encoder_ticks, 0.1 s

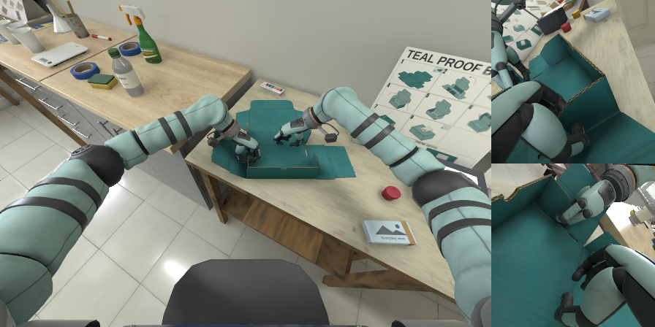R joints 54 44 -38 86 110 -85 -18, 536 -139 30, 0 0 -100, 18 98 0, 10, tips 14 23 90, 14 56 91, 5 36 61. L joints 68 30 -58 76 122 -80 -12, 475 -11 14, -29 -2 -96, -5 100 0, 0, tips 17 -31 90, 16 -43 91, 5 -38 52. Torso joints 230. Base. Head 0 48. Camera 145 -1 502, 56 0 -83, 0 -100 0
2665,2548,1619,3025,3301,1081,1842,10,14,23,90,14,56,91,5,36,61,2821,2390,1387,2915,3436,1141,1916,0,17,-31,90,16,-43,91,5,-38,52,230,0,0,2048,2049,2593

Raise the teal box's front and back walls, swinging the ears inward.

2713,2575,1633,2967,3399,1009,1811,11,14,23,91,14,56,91,5,36,62,2815,2391,1387,2921,3423,1150,1912,0,17,-47,80,19,-29,81,5,-38,53,230,0,0,2048,2049,2593
